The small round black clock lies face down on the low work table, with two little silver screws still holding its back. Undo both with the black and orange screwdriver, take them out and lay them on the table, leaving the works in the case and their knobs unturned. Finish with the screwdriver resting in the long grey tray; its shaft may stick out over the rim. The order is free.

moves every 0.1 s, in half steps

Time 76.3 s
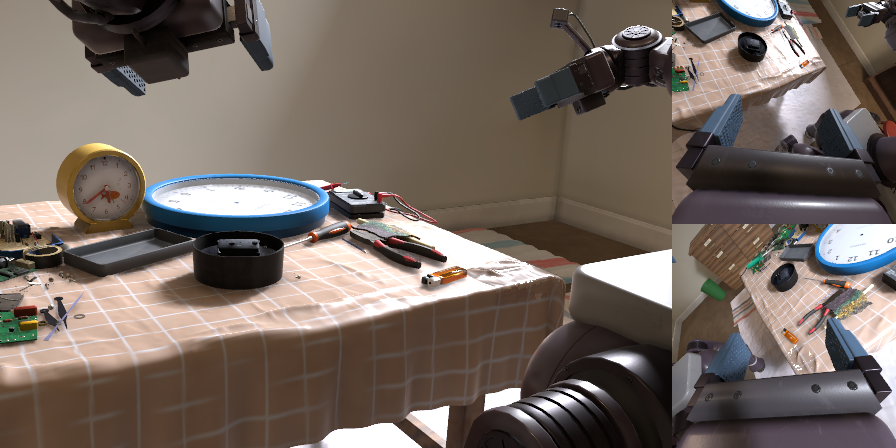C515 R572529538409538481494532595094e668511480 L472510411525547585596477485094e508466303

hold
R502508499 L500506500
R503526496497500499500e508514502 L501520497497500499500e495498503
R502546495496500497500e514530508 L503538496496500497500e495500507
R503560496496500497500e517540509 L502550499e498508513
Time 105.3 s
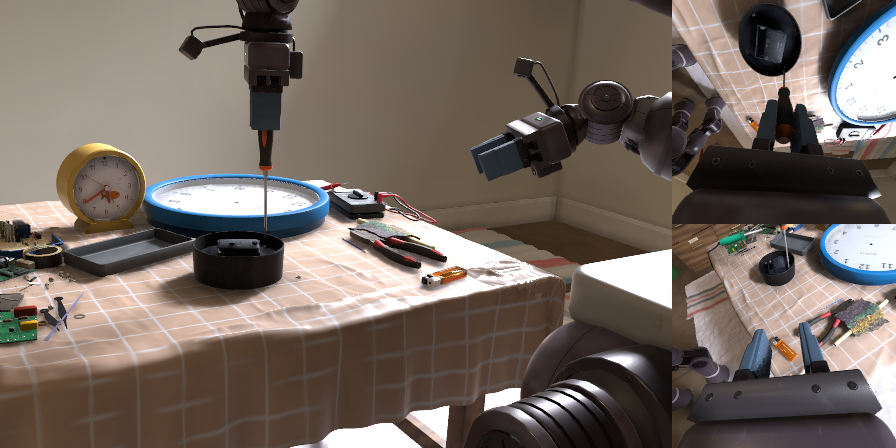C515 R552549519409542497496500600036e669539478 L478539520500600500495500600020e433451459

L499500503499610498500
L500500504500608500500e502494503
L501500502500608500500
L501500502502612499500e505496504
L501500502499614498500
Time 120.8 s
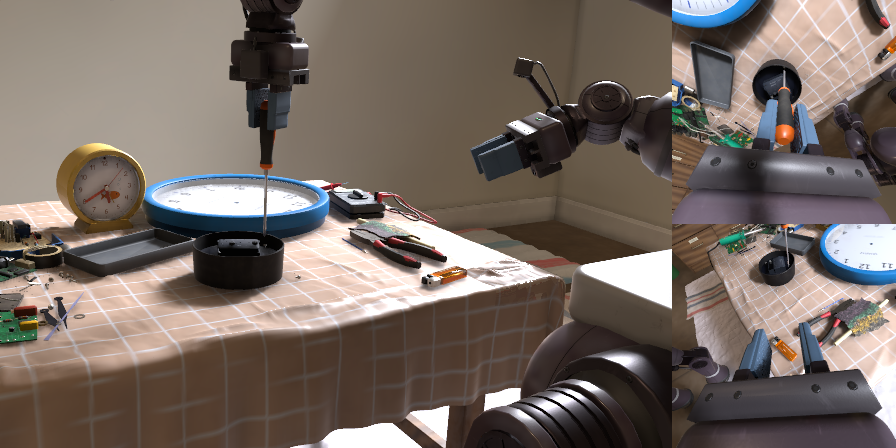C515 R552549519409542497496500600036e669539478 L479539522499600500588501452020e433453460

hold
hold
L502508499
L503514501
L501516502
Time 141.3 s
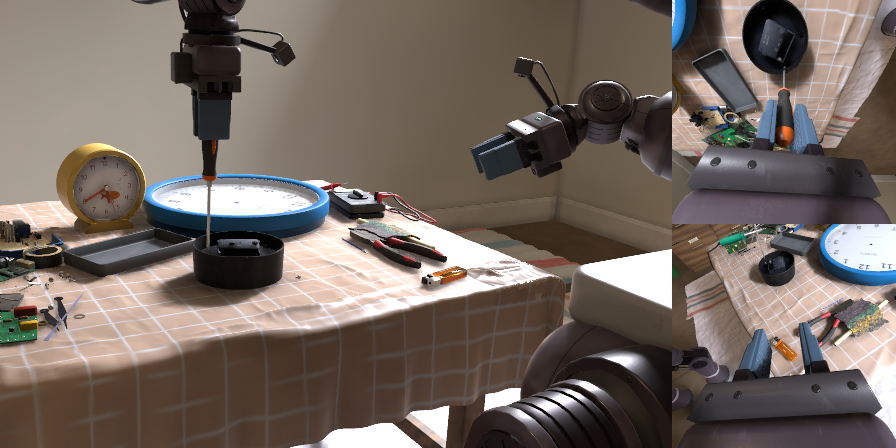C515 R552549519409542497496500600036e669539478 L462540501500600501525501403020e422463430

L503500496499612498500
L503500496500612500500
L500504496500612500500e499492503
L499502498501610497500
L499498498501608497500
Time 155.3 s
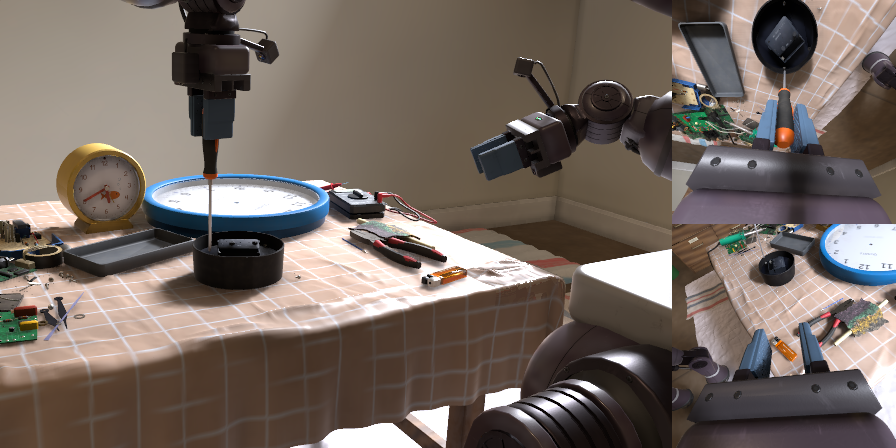C515 R552549519409542497496500600036e669539478 L462539501500600500564500423020e422466429

hold
hold
L500492500500512500509
L500486500500524500500
L498476501500540500500
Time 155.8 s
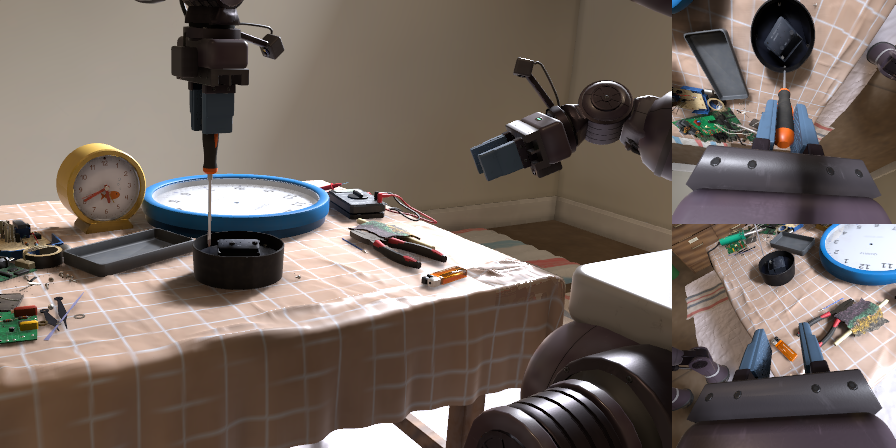C515 R552549519409542497496500600036e669539478 L462537501499600500554501416020e422466429

L495474503501552497500
L481476511497562490500e498484497
L465484519493570483500e499488503
L455490525493572479500e502492512
L451494527492572477500
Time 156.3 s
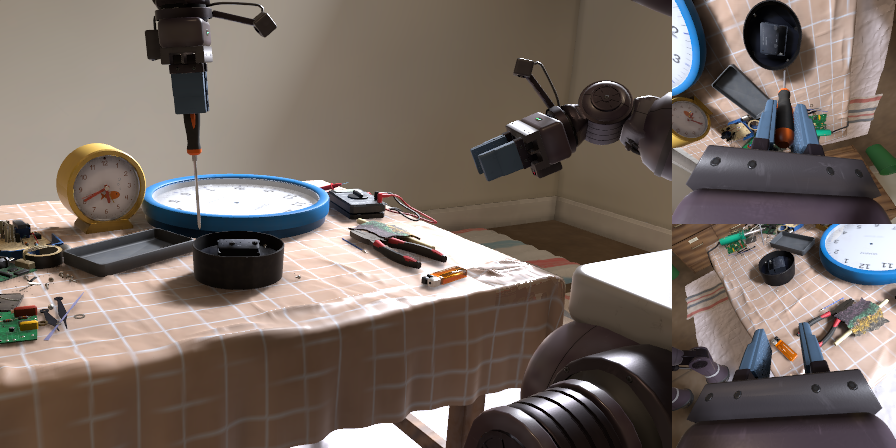C515 R552549519409542497496500600036e669539477 L454532505510599493496494400020e422463429

L448494529492574477500
L445496528492578477500
L442494528492580477500
L443494529491582475500e518512557
L445498528489582476500e523512565
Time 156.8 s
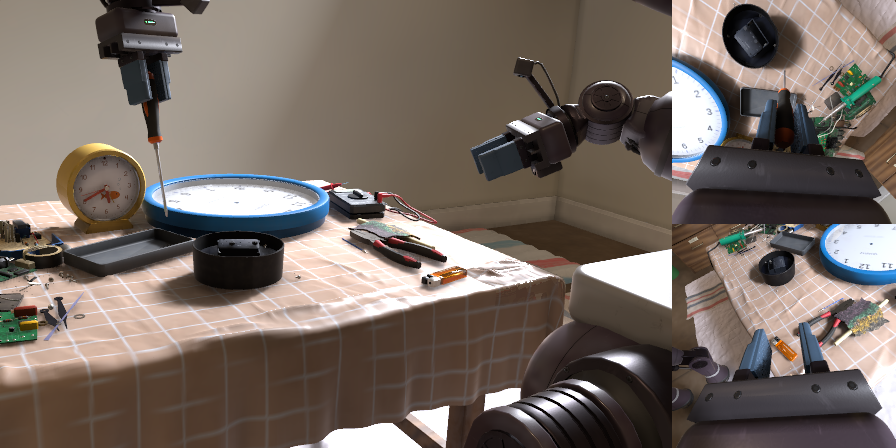C515 R552549519409542497496500600036e669539477 L439531513520594473429494429020e425466440

L455506525488582479500e526514568
L469516518487578484500
L481526511479572496500
L490534506472568507500
L502544503470568512500
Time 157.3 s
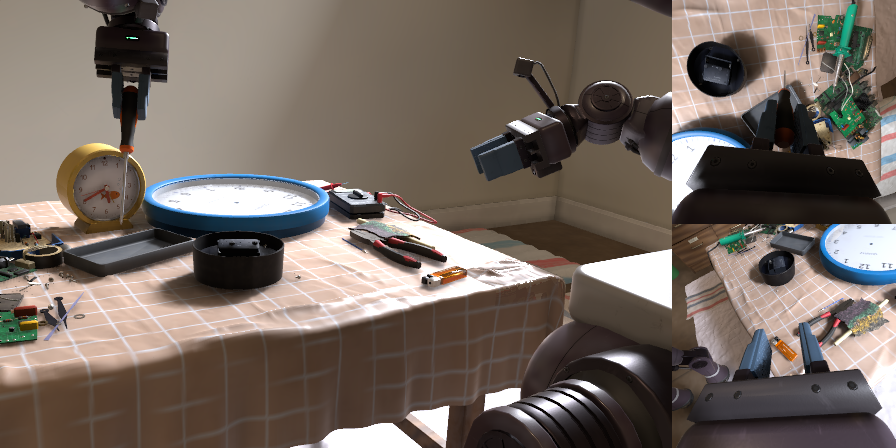C515 R552549519409542497496500600036e669539478 L433537517499584446401493489020e433471457

L508550502470568512500
L511552503470568512500e541520553
L514552504470568512500
L514552504470566512500
L512552505470564512500
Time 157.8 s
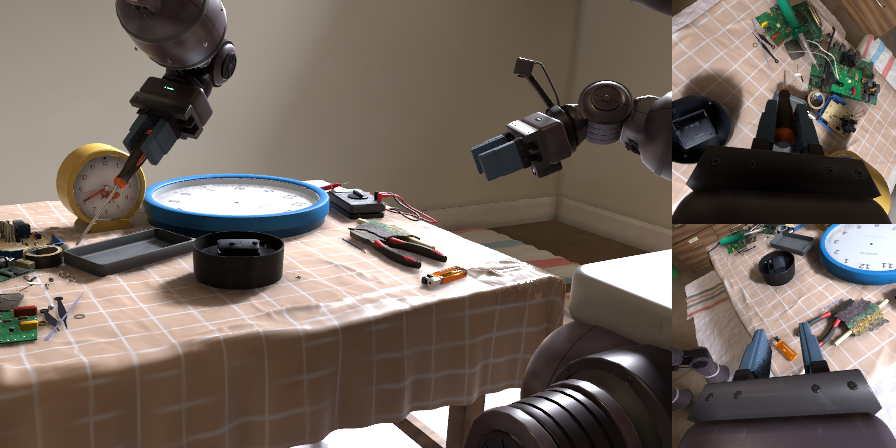C515 R552549519409542497496500600036e669539478 L436551518454565439415488552020e444477470

L511550508472562511500
L513546507474560510500e533520527
L511540508477552508500
L509532509482542508500
L507528505485532506500
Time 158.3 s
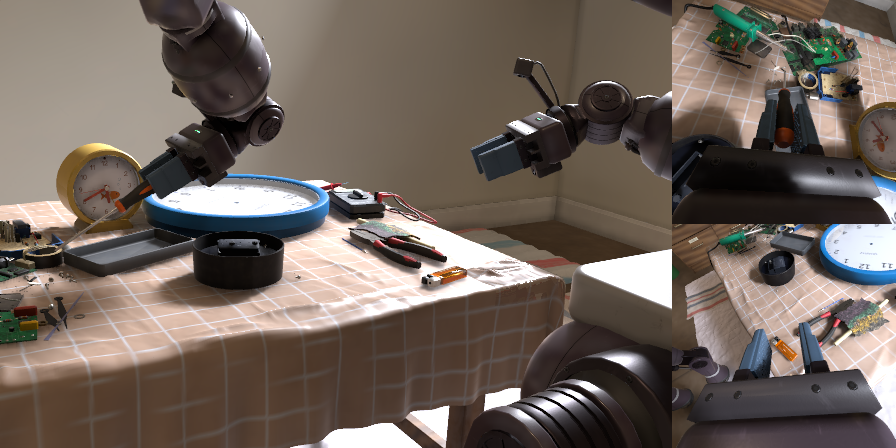C515 R552549519409542497496500600036e669539478 L439562520424548457449498586020e452483477

L505526502489524504500
L503528501
L503530501
L500520500500500500500
L500508500
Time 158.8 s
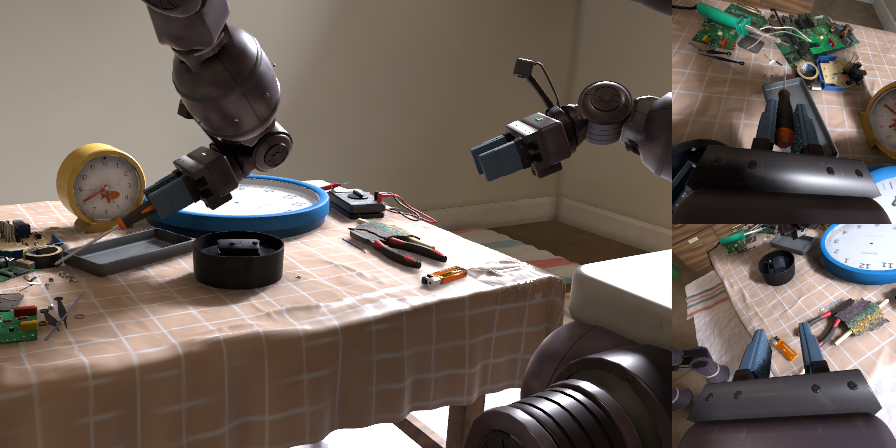C515 R552549519409542497496500600036e669539478 L439568520420545461456500590020e455488478

hold
hold
L500506500
L500514500501500497500
L500520504508494486500
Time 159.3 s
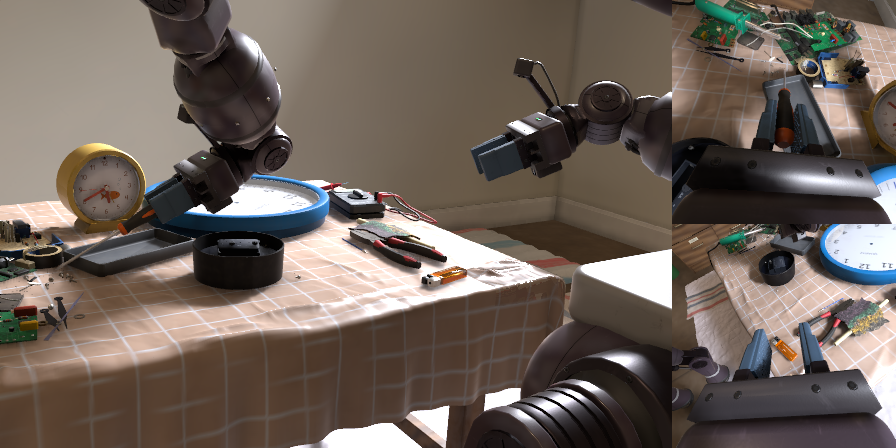C515 R552549519409542497496500600036e669539478 L440570520421547461456501590020e456489478

L500522512515488473500
L499524519521484463500
L500528521526482456500e476494481
L498530522529480454500
L499528523532480455500
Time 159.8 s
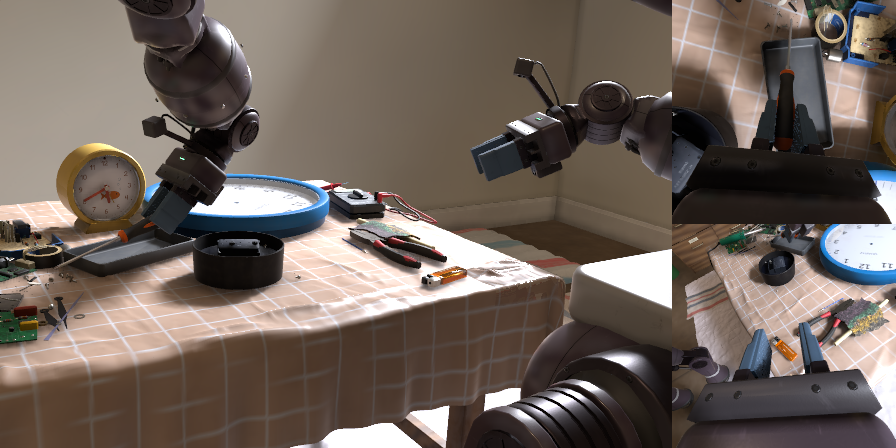C515 R552549519409542497496500600036e669539477 L440577525451579464442501581021e451489473

L498528522535480455509
L497526523536480457500
L494524522534480463500
L494522522533482465500
L494518517531484469500
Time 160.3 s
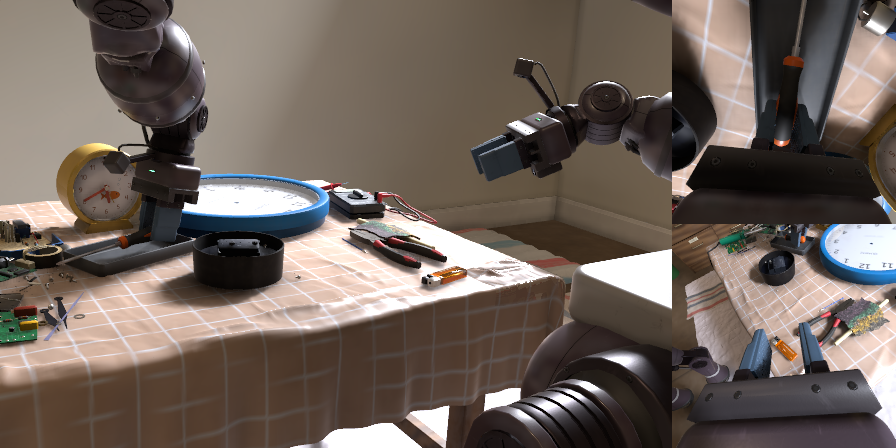C515 R552549519409542497496500600036e669539478 L438583531488598487429500570021e445493464

L494514515527486474500
L496512514523490480500e488508479
L496510509519492485500
L497506506512494489500
L497506504508496493500
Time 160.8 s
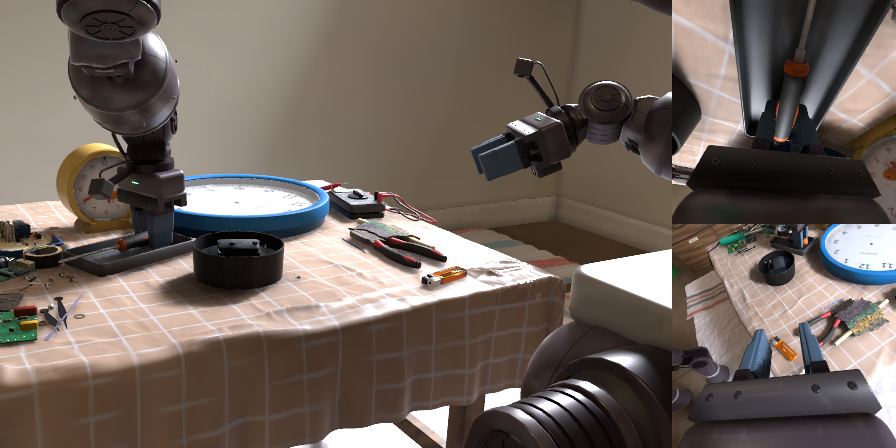C515 R552549519409542497496500600036e669539478 L437586534503600503423500564021e442495458

L499508503498498501500
L499514498492500507500
L500510500492500507500
hold
hold
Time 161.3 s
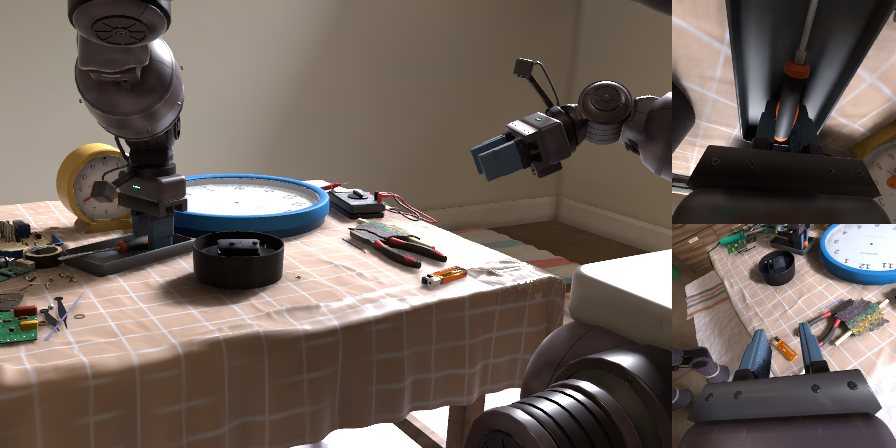C515 R552549519409542497496500600036e669539478 L437588534500600500423500563020e444497460

hold
L502500499500500500510
L502500499500500500507
hold
hold
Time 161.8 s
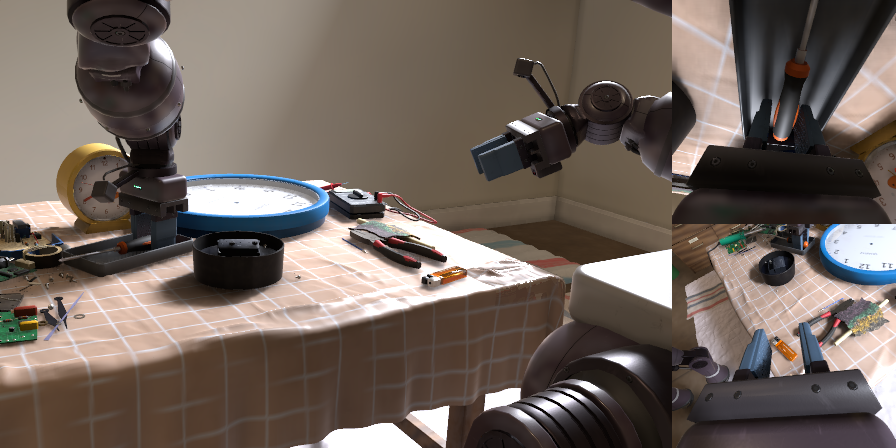C515 R552549519409542497496500600036e669539478 L437588534500600500423500563030e444497460

L500488500
L500466500
L502448499501502502500
L509448495501506502500
L514460492503518505500
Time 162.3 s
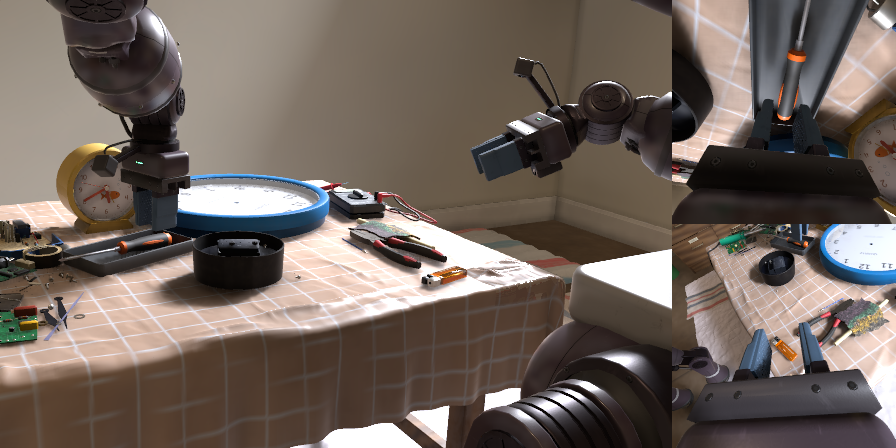C515 R552549519409542497496500600036e669539478 L438579533499600501424499565027e439491457

L516470491505534513500e475466484
L521474488508548518500e477466483
L528474484510558522500e477468479
L532474484511564524500
L536476482511564524500
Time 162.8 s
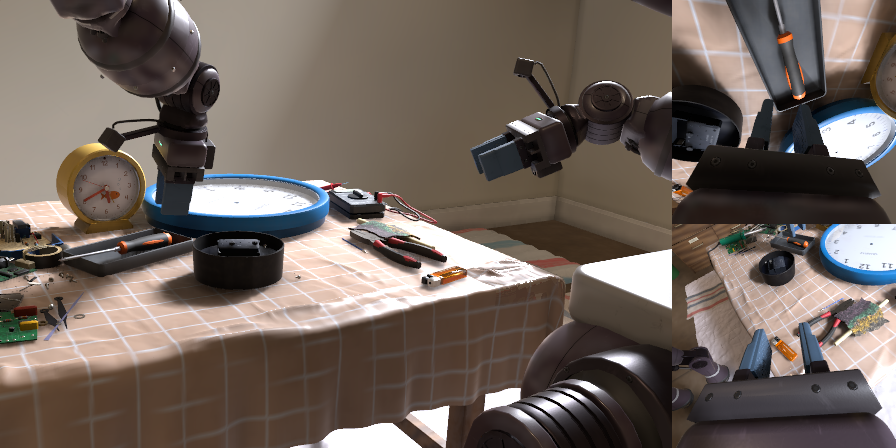C515 R552549519409542497496500600036e669539478 L445570530483598514467481593027e433483452

L536476482511564524500
L536476482511564524500
L539480483511564524500
L539482483511564524500e489480483
L539486483512566525500e490482485
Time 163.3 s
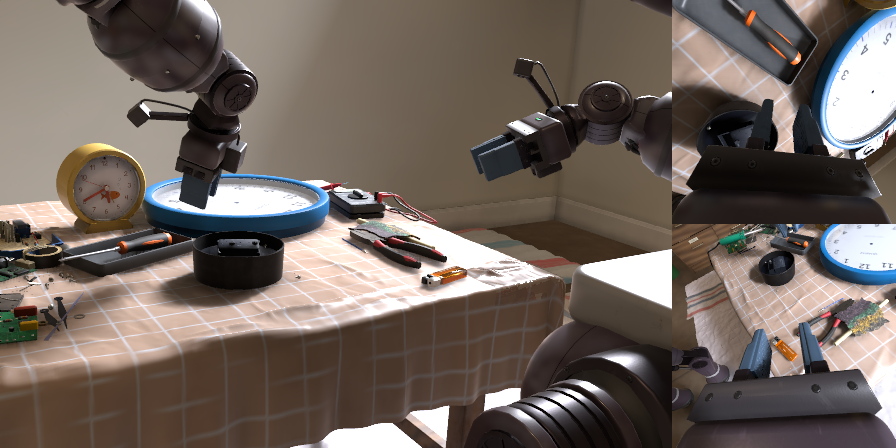C515 R552549519409542497496500600036e669539478 L455564525476590537530470591027e429477445

L540488482512566525500
L544496480511564524500
L546496479511564524500
L549502477511564524500
L551508476511564524500
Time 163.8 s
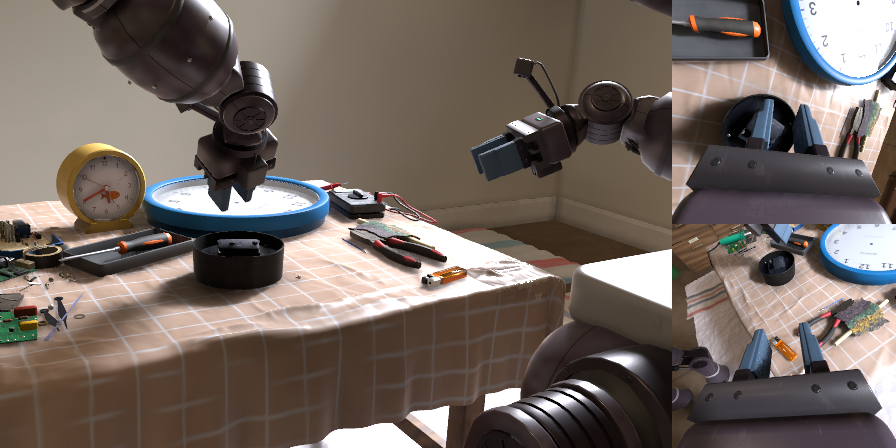C515 R552549519409542497496500600036e669539478 L468564520486580558582476553027e427476441

L551512476511564524500
L549514477511562524500e501506497
L546514479510558522500
L542512481510552517500
L536512482509542516500
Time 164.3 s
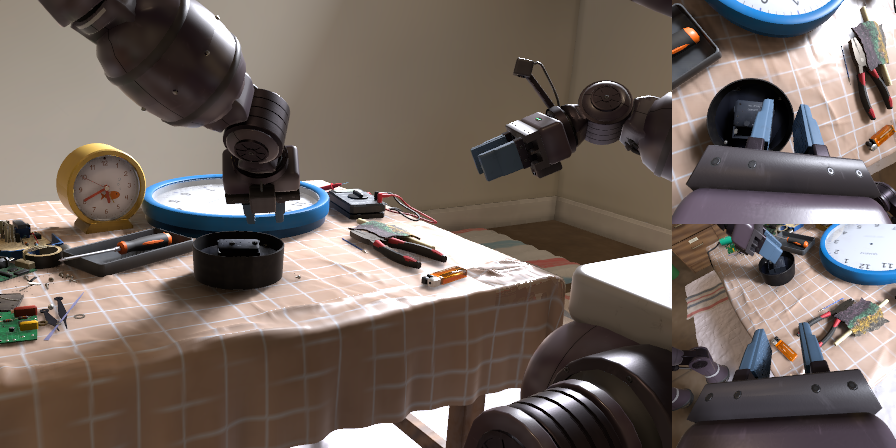C515 R552549519409542497496500600036e669539478 L479566514503573568599491506027e427478439

L528510484507534512500
L522506490503526510500
L514504492502518508500
L510502497502512503500
hold
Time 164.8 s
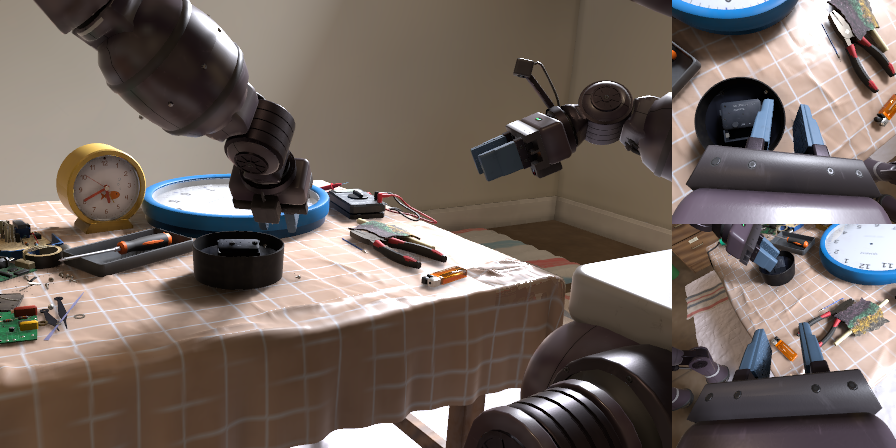C515 R552549519409542497496500600036e669539478 L485568512512571570598500483027e427479440

hold
L502510499500500500491
L505518497
L507524496
L505524497
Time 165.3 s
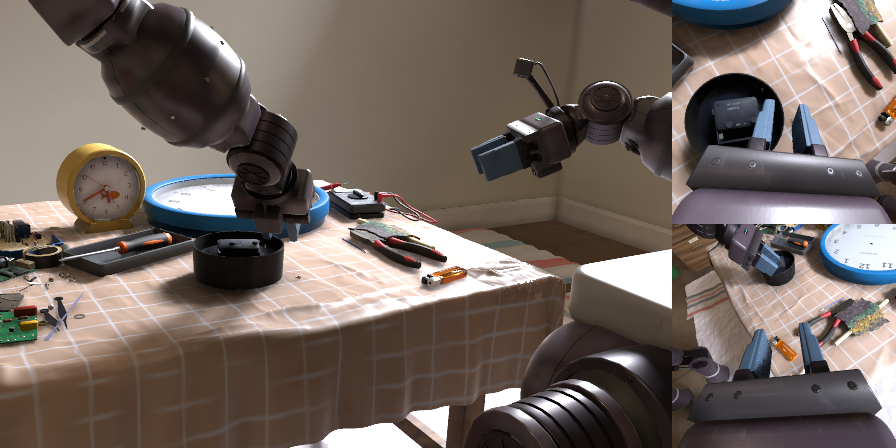C515 R552549519409542497496500600036e669539478 L486572511512571570598500483019e428482440

L503528496
L500528500
L500526500
L500524500
L500520500
